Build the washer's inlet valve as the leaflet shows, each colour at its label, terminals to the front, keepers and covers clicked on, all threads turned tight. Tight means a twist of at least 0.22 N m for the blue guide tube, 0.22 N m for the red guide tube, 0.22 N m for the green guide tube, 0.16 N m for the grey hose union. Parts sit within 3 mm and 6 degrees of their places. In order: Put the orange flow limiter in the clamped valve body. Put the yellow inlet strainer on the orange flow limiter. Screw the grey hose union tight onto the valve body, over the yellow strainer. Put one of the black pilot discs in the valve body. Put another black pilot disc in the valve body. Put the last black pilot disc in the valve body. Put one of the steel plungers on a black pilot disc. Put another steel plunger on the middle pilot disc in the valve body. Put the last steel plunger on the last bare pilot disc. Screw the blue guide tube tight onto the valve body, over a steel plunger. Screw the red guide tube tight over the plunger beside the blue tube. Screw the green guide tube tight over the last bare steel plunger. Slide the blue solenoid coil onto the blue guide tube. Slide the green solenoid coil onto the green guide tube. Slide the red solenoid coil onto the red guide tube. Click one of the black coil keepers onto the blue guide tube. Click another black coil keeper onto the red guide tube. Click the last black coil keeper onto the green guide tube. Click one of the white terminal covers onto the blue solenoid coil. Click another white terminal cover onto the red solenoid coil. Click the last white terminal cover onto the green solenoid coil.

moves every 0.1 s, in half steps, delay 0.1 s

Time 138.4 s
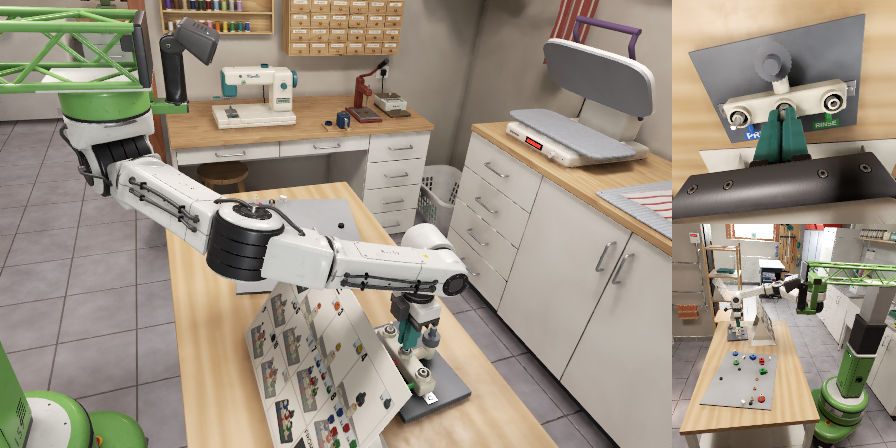C532 R551674417500600500545500411007e477594385

R500508500
hold
hold
hold
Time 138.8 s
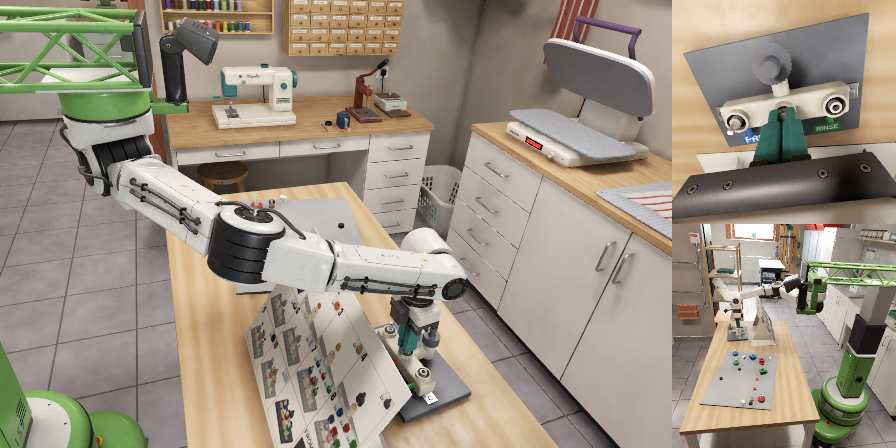C532 R551675417500600500545500411007e478595385

R499498498500500500513
hold
hold
hold
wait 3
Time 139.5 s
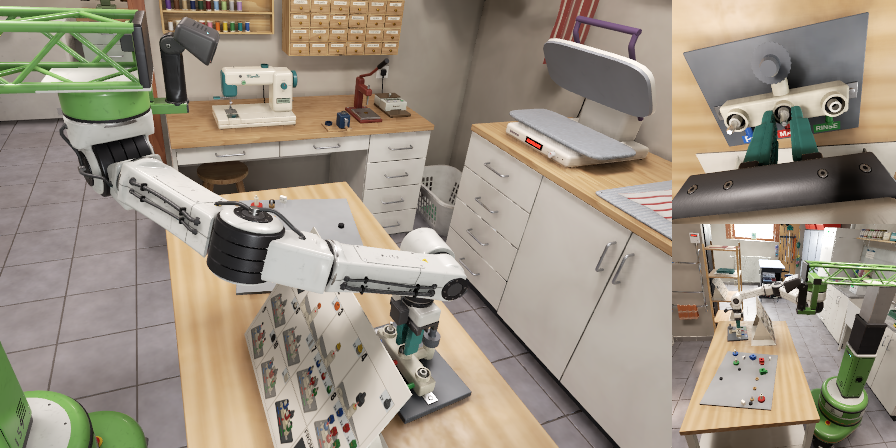C532 R551675417500600500545500411020e477595385

hold
R498486501
R498468504500500500504
R493446514
R484434527
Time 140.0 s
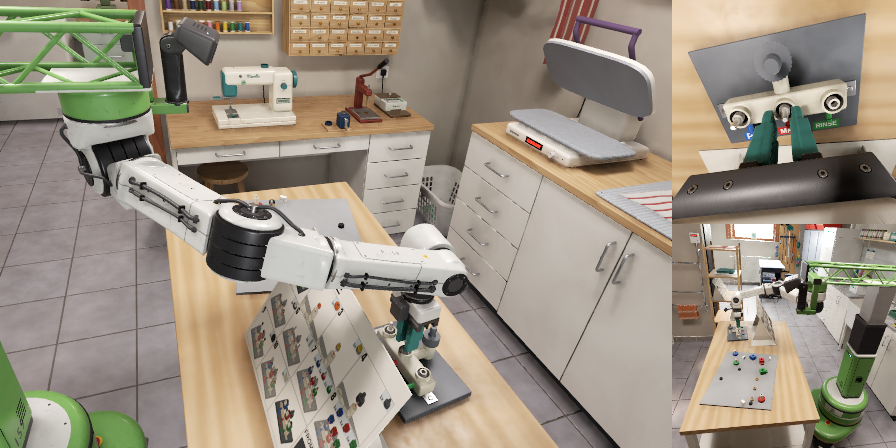C532 R550672417500600500545500411020e477593385

R466450556
R454476582
R448494593
R446500594e512498514
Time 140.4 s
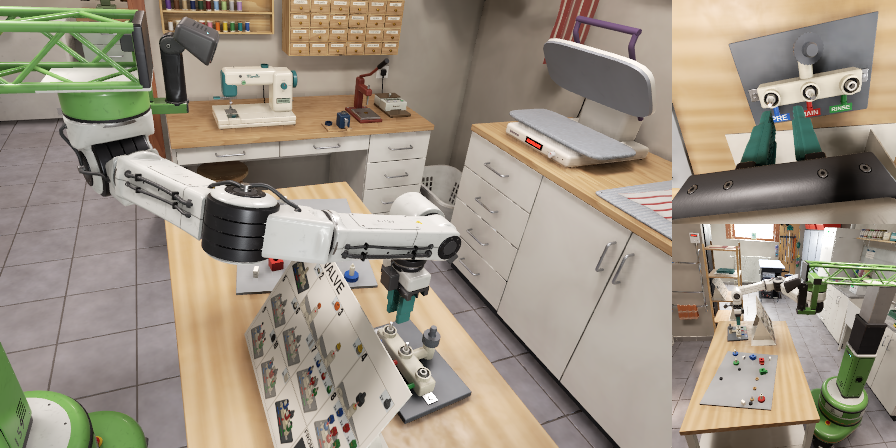C532 R544662428500600500545500411024e476586384

R446504594e516500518
R448506593
R448504593
R445504592
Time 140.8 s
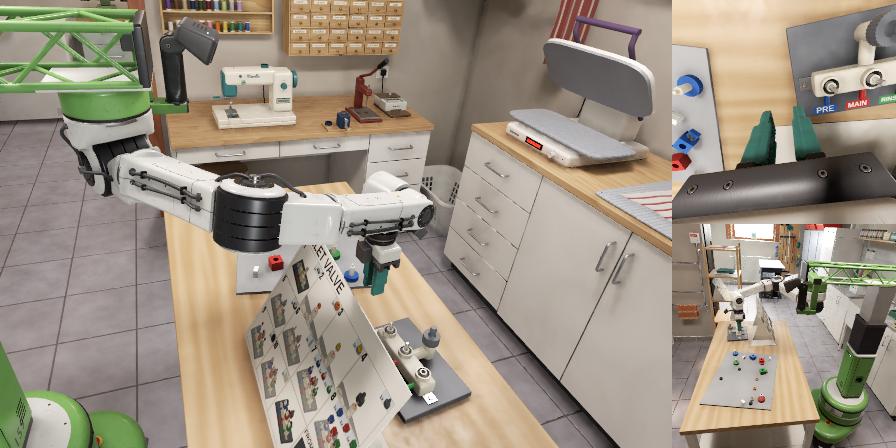C532 R532663449500600500545500411024e480584389

R445504592
R446504594
R446504594
R446504594
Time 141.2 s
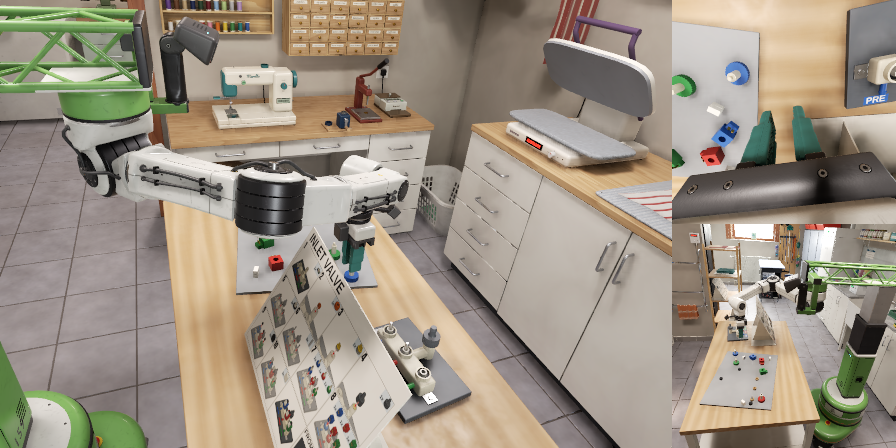C532 R521664469500600500545500411024e486583398

R446504591
R446504591
R448504593
R446504594
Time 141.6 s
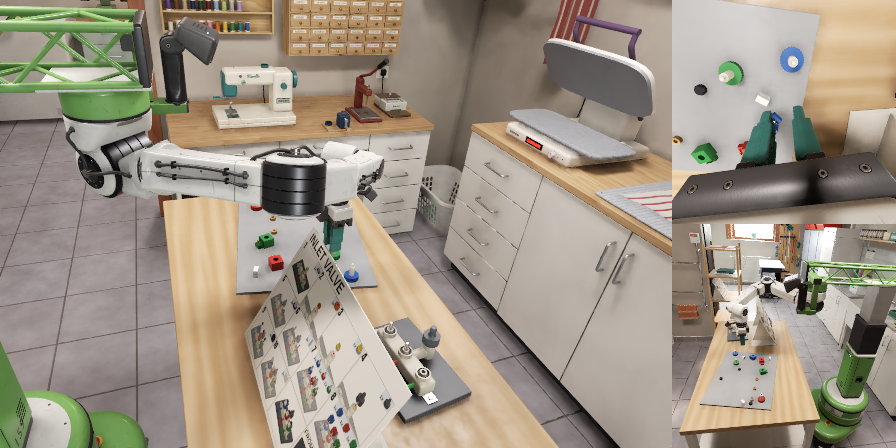C532 R509665489500600500545500411024e493583412

R446504594
R446504594
R446504594
R446504591
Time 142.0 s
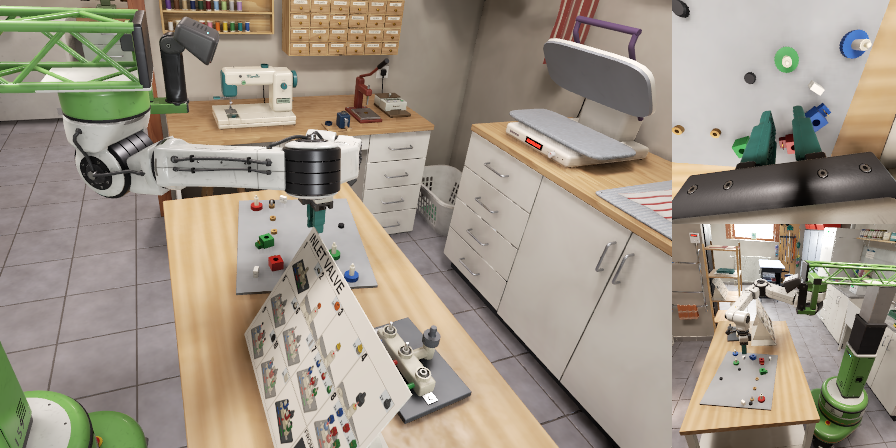C532 R497666510500600499545500411024e498584431

R446504591
R448504593
R446504594
R445504592
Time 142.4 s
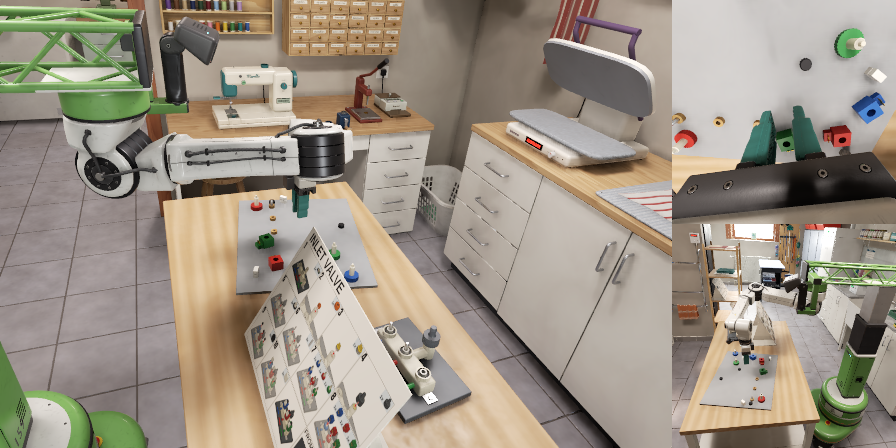C532 R486667530500600499545499411024e500586452

R445504592
R448504593
R448506593
R446508591
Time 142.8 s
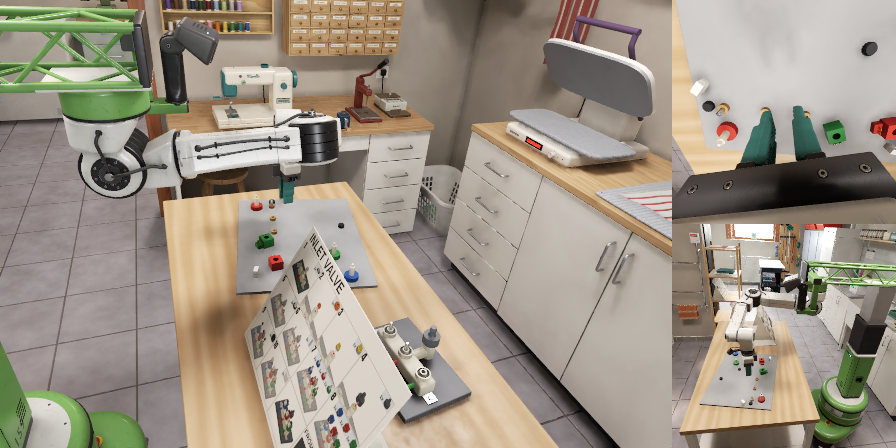C532 R474668550500600499545500411024e496589474

R450516586
R456524575
R471530549
R487528525
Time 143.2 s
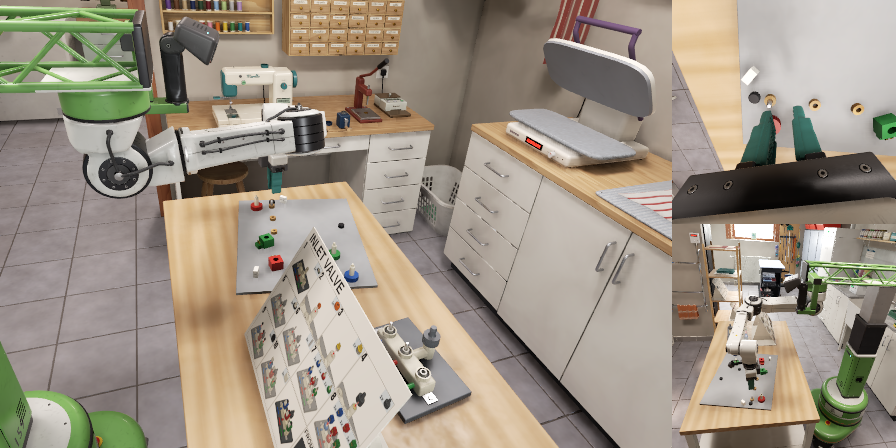C532 R464671567500600499545499411024e488593493

R497516508
hold
hold
hold
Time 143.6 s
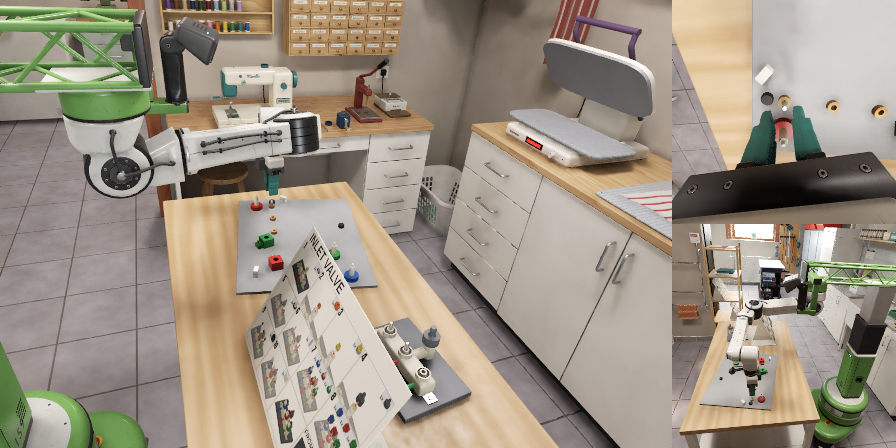C532 R461676572500600499545500411024e486596496

hold
hold
R500510500
R500522500
R500532500
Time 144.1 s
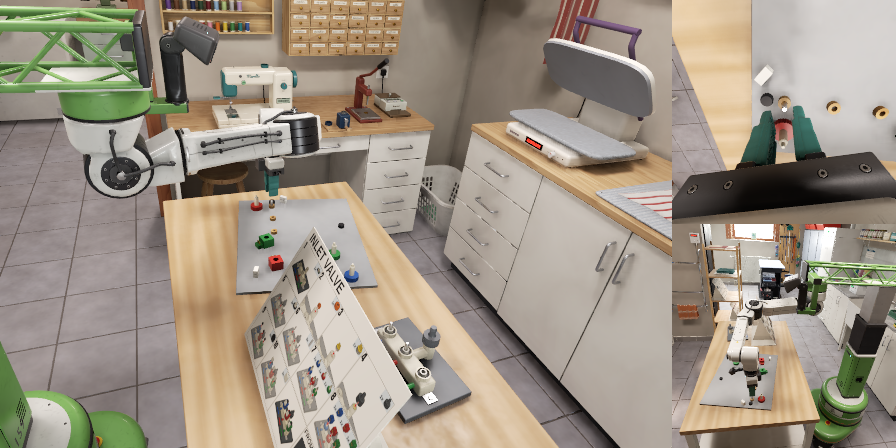C532 R461677572500600500545500411024e486596496

R500536500
R499534498
R499526498
hold
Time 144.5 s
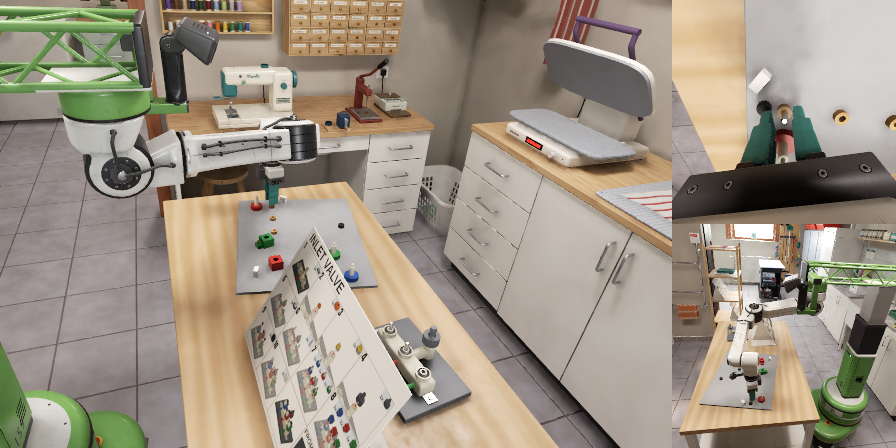C532 R461685572500600500545500411024e485601497

R500504500
hold
R500500500500500500476
hold
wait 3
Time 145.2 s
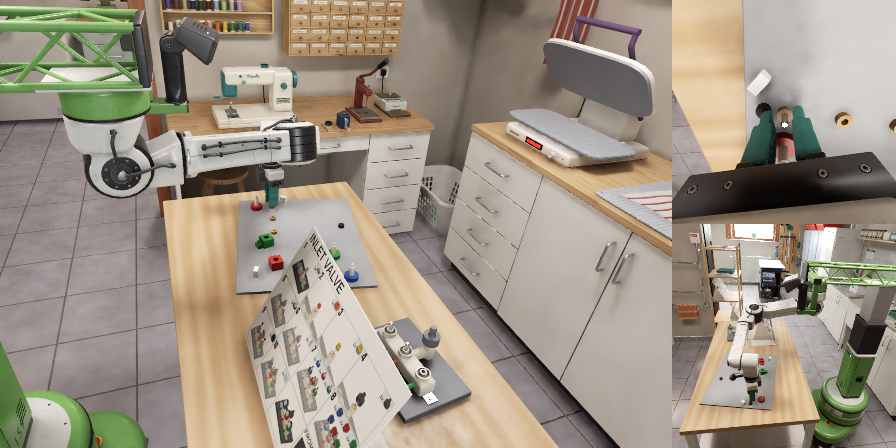C532 R461686572500600500545500411022e485602497

hold
hold
hold
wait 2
R500484500
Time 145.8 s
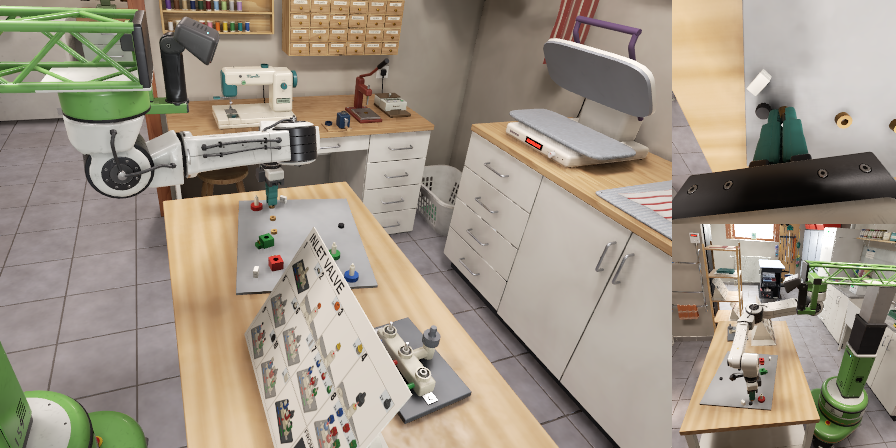C532 R461686572500600500545500411007e485602497

R502466499
R503440495
R507420486
R522426458
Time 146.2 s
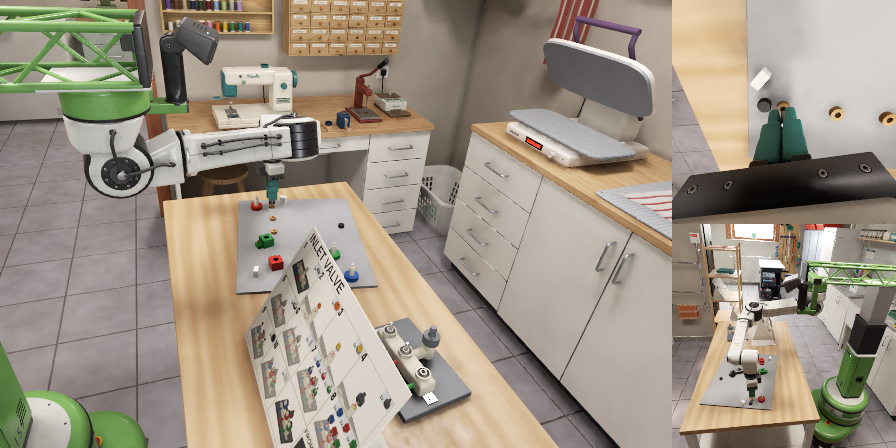C532 R462679572500600500545500411007e486598496

R538446430
R550468414
R551484409
R551494406
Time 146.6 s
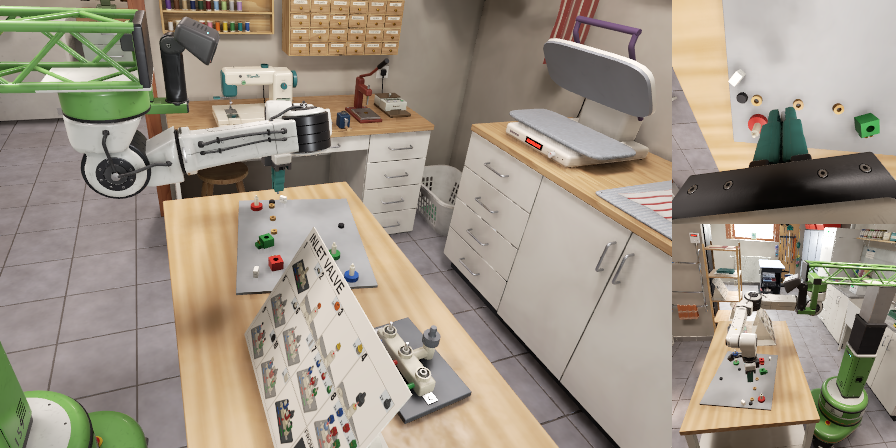C532 R469666559500600500545500411007e493589482

R554494406
R554494406
R552494407
R552496407e507494401
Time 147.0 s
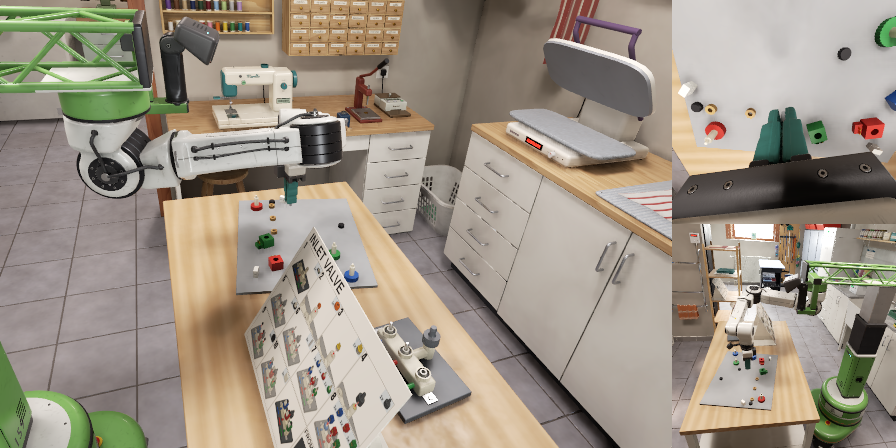C532 R481665538500600500545500411007e499586460

R552496407e502496398
R554494406e496496400
R552492407
R552494407
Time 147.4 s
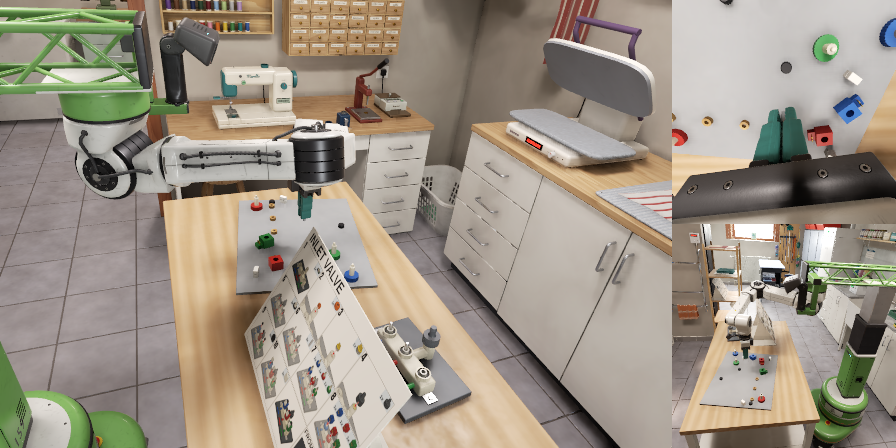C532 R492664518500600500545500411007e499584438

R552494407
R554494406
R552496407
R552496407
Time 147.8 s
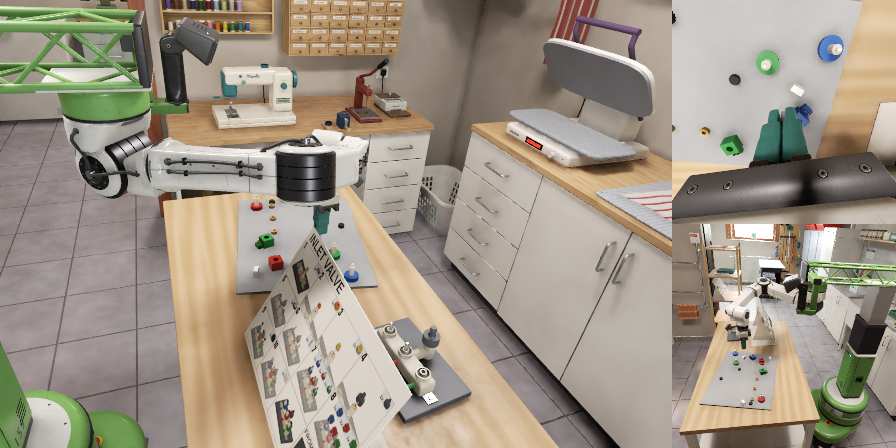C532 R504663497500600500545500411007e495583418

R554494406
R554494406
R552494407
R552494407
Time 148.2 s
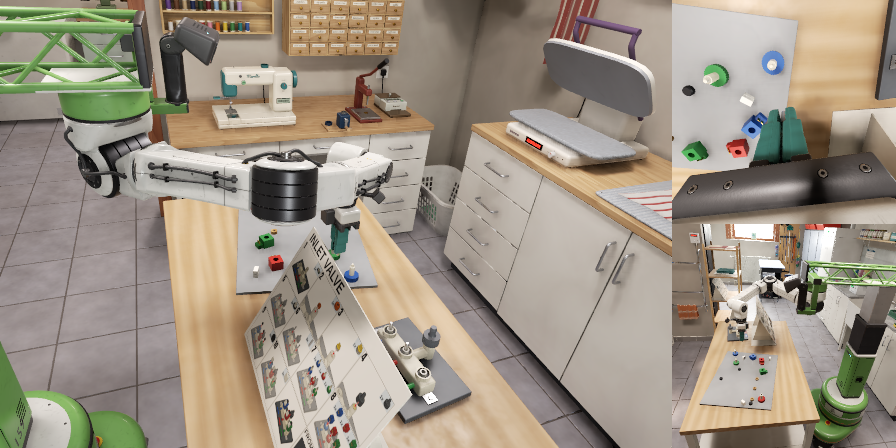C532 R516662477500600500545500411007e488582402

R552494407
R552494407
R552494407
R552494407
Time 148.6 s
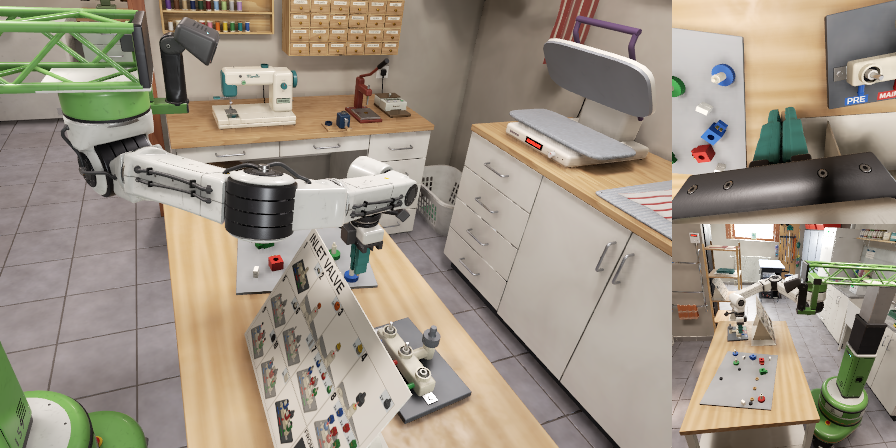C532 R527661457500600500545500411007e481583391

R552496407
R554496406
R554494406
R552494407
